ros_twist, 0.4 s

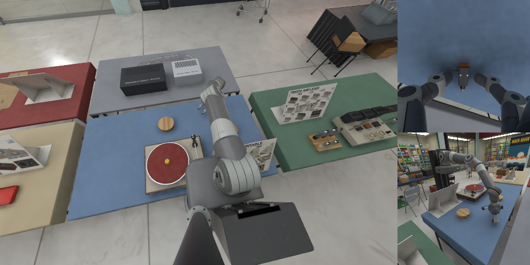R 774 -108 26, 8 12 -99, -51 86 6, 39, tips 0 -32 175, 30 125 157, 0 29 178, -30 125 157. Base. Head -10 63. Camera 2 145 1027, 45 -8 -89, -17 -98 0

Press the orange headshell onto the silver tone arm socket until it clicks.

twist: {linear: {x: 0.000, y: 0.000, z: 0.000}, angular: {x: 0.00, y: 0.00, z: 0.00}}
gripper: {position: 0.025}
thumb: {thumb_x: 0.000, thumb_y: 0.011, thumb_z: 0.001}
index: {index_x: 0.000, index_y: 0.000, index_z: 0.000}
middle: {middle_x: 0.000, middle_y: -0.016, middle_z: 0.002}
ring: {ring_x: 0.000, ring_y: 0.000, ring_z: 0.000}
cmd_vel: {linear: {x: 0.000, y: 0.000}, angular: {z: 0.000}}
head: {pan: 0.00, tilt: 0.00}
